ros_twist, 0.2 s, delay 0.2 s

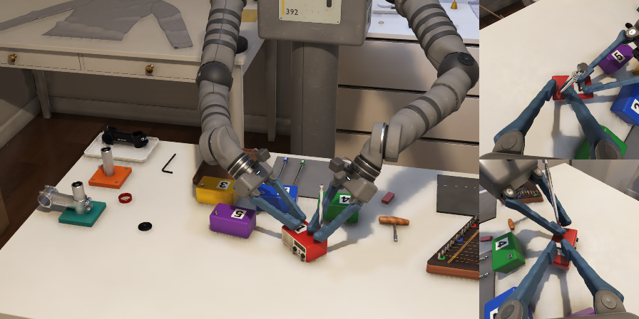R 707 100 68, 23 79 -56, 96 -28 0, 9. L 735 155 70, 41 -50 -77, -77 -64 0, 15. Camera 1902 357 1002, -81 -26 -53, -29 96 -4

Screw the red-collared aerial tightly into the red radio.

right_twist: {linear: {x: 0.000, y: 0.002, z: 0.000}, angular: {x: 0.00, y: 0.00, z: 0.00}}
right_gripper: {position: 0.009}
left_twist: {linear: {x: 0.009, y: -0.026, z: -0.004}, angular: {x: 0.00, y: 0.00, z: 0.00}}
left_gripper: {position: 0.015}
